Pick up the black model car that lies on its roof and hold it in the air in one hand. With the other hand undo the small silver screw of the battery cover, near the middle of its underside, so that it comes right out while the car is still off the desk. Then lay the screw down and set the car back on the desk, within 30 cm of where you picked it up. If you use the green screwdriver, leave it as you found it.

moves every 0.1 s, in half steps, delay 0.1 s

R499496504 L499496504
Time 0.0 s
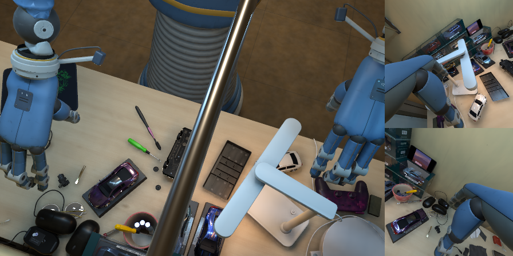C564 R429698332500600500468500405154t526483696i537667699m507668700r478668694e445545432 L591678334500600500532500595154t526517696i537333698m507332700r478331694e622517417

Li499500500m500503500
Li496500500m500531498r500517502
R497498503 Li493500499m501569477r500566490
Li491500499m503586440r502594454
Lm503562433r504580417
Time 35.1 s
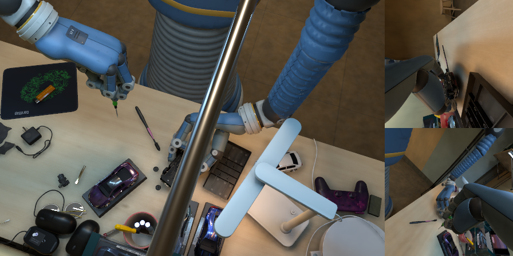C564 R459687369509598483598488486000t527562697i542586699m511589699r481569590e361595464 L510740339451554431581500442035t527467698i527382700m511430619r482435606e573593369

L500498503t502470493i503527494
Lt502472494m500500495r500500495
Li503528494m500500495r500500495
Lm500500495
Lm500500495r500499496
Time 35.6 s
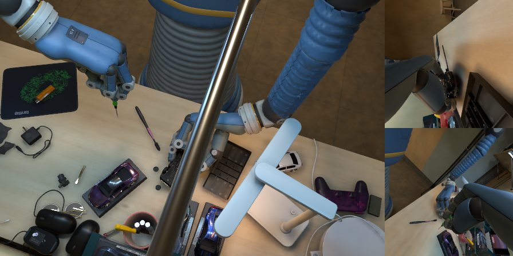C564 R459687369509598483598488486000t527562697i542586699m511589699r481569590e361595464 L509740339451554431581500442031t526463698i527383699m511430612r482435599e573593369

Li504527494m500500495r500499496
hold
Lm500500495r500499496
L500494503
L500490503m500499497r500498497
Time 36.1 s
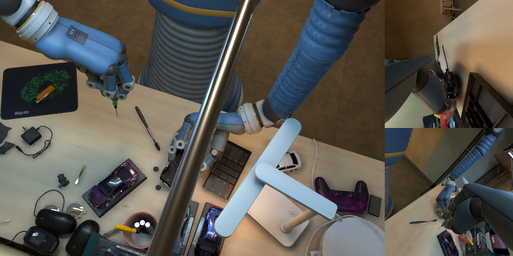C564 R459687369509598483598488486000t527562697i542586699m511589699r481569590e361595464 L509740340451554431581500442031t526463698i527383699m511431605r482434593e573593369

L502482504m500498498r500498498
L503474503
L504470504
L503468506
L503474506
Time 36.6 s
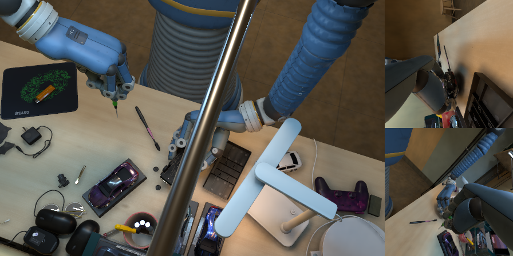C564 R459687369509598483598488486000t527562697i542586699m511589699r481569590e361595464 L510737340451554431581500442032t527463698i527383699m511429601r481431590e574590370

L502480504
hold
Rt501507498i499497499m499495498
L501496501
hold
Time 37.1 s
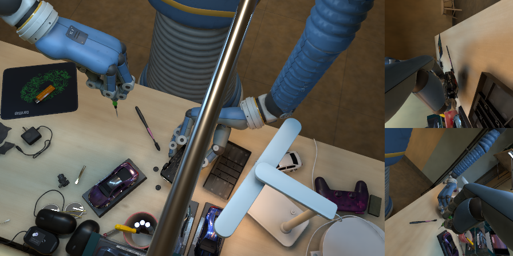C564 R459687369509598483598488486000t527562697i542586699m511589699r481569590e361595464 L510734340451554431581500442032t527463698i527383699m511428601r481431590e574587370

hold
Rt501508497i499496498m500496498 L496494507
L489492512497502500500
Rt501509497i499496499 L478488521
L469486528493502499500
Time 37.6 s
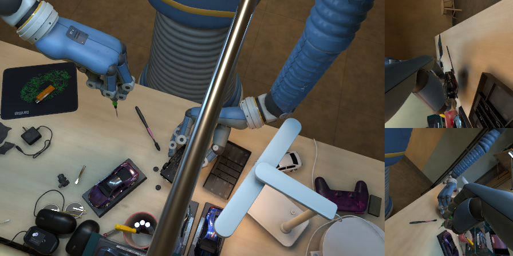C564 R459687369509598483598488486000t527562697i542586699m510589699r481569590e361594464 L509734341451553431581500442032t527463698i527383699m511428601r481431590e573586370

L455484538491502498500e471500506
Ri499495498m500495498 L446482548489504498500
Rt501510497 L437480551489504498500
L433480553489506498500
L430484550487506499500
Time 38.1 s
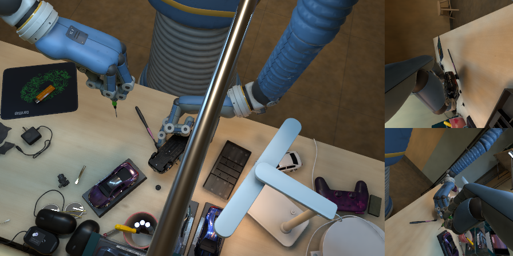C564 R459687369509598483598488486000t527562697i542585699m511589699r481569590e361594464 L500731348450550429580495440032t527463698i527383699m511428601r481431590e567585372

L427486550486508498500
Rt501511497 L429488549486508498500
L431486546486506498500
L438484541489506498500
L446480535492504500500
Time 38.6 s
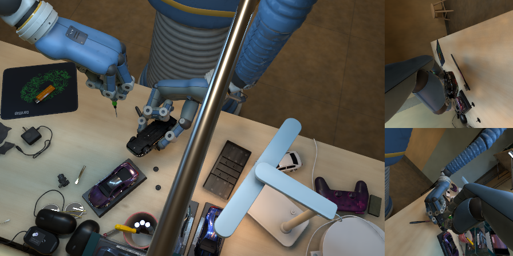C564 R459687369509598483598488486000t527563697i542585699m511589699r481569590e361594464 L485728358448543426578487438032t527463698i527383699m511428601r481431590e554584376

L459476527494504500500
L469476523e483490509
L478478515e492490506
L485484511
L492488506
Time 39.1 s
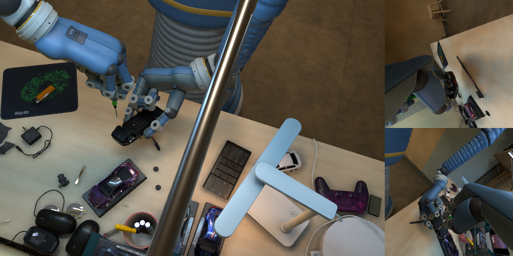C564 R459687369509598483598488486000t527563697i542585699m511589699r481569590e361594464 L475725364447540425576483438032t527463698i527383699m511428601r481431590e547582379

L496490504
hold
hold
hold
hold
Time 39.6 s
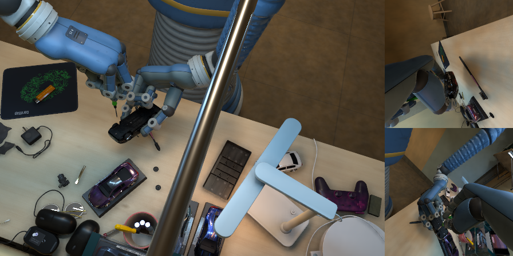C564 R459687369509598483598488486000t527563697i542585699m511589699r481569590e361594464 L474723364447540425576484437032t527463698i527383699m511428601r481431590e546581380

hold
hold
L504498501
hold
Lt500473494i504528494m500499500
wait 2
R509498502
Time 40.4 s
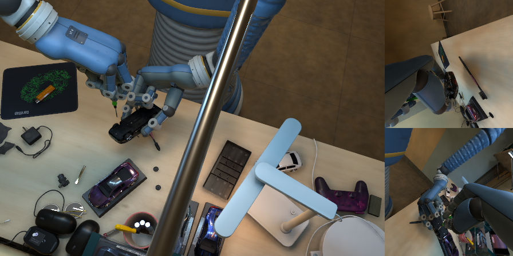C564 R459687369509598483598488486000t527563697i542585699m511589699r481569590e361594464 L474723364447540425576484437032t526463698i527383699m511428601r481431590e546581379

R516498501
R527502500
R535502497
R541504497
R541504497
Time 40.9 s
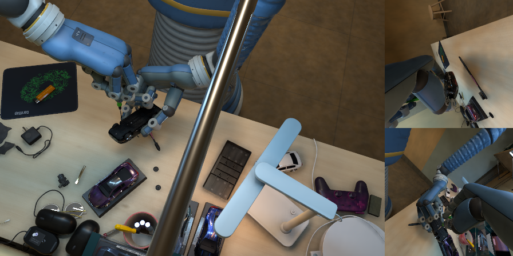C564 R463688369509598483598488486000t527563697i542585699m511589699r481569590e362594462 L474723364447540425576484437032t526463698i527383699m511428601r481431590e546581379

R534504498
R526504502
R516502501
hold
hold
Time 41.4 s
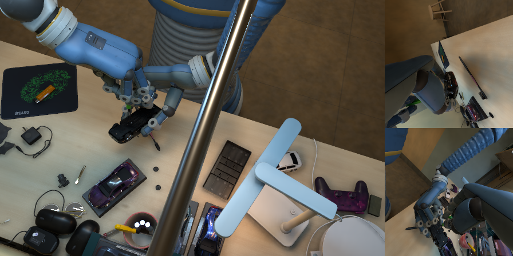C564 R469690368509598483598488486000t527563697i542585699m511589699r481569590e365593458 L474723364447540425576484437032t526463698i527383699m511428601r481431590e546581379

hold
R503502503
R500506503
R500506503
R501504501
R506502500
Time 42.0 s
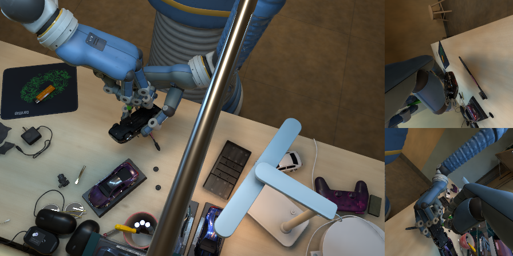C564 R468691368509598483598488486000t527563697i542585699m511589699r481569590e365594458 L474723364447540425576484437032t526463698i527383699m511428601r481431590e546581379

R507502498
hold
R504500498
R503500500
hold
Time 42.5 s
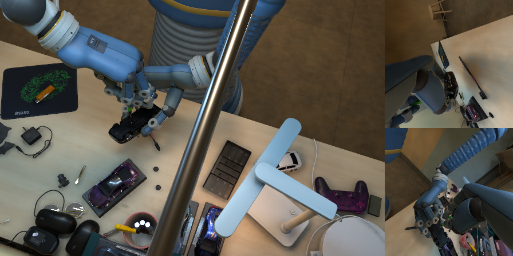C564 R469692367509598483598488486000t527563697i542585699m511589699r481569590e366595457 L474723364447540425576484437032t526463698i527383699m511428601r481431590e546581379

R504498501
hold
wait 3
R503498500
hold
R503500500
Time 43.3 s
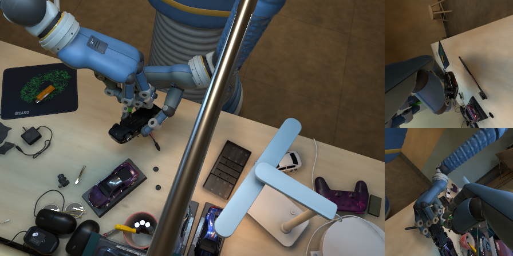C564 R469692367509598483598488486000t527563697i542585699m511589699r481569590e366595457 L474723364447540425576484437032t526463698i527383699m511428601r481431590e546581379

hold
hold
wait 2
R502500504500498500500
R502500504500488503500
R503500503499476504500
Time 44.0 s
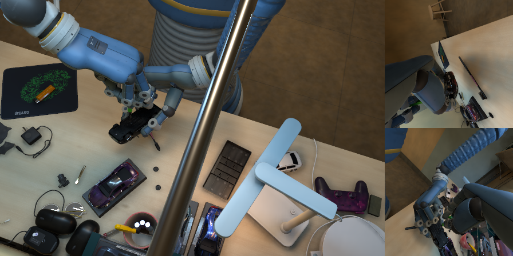C564 R469692367509598483598488486000t527563697i542585699m511589699r481569590e366595457 L474724364447540425576484437032t526463698i527383699m511428601r481431590e546581379

R506500500498458509500
R506500500498444514500
R506500500498430517500
R507500501498422520500
R508500500498416520500 L503494503
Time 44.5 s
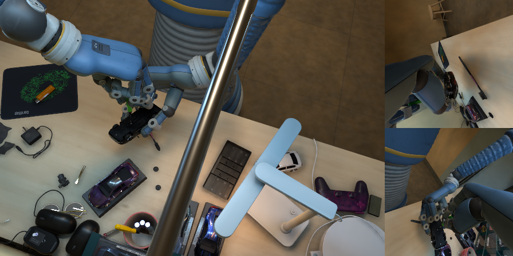C564 R469692367508598484597496522000t527563697i542586699m511589699r481569590e372599450 L474724364447540425576484437032t526463698i527383699m511428601r481431590e546581379

R509500502498416523500
R507498501497414524500
R509498502497414524500
R507498501497414524500
R507500504497416524500
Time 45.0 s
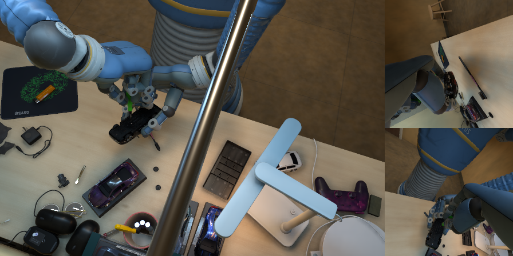C564 R470692367504599485566508575000t527563697i542586699m511589699r481569590e390599434 L474724364447540425576484437032t526463698i527383699m511428601r481431590e546581379

R506500503497416524500
R504500504497414524500
R504500504497414524500
R504500504497414524500
R504500504495414523500
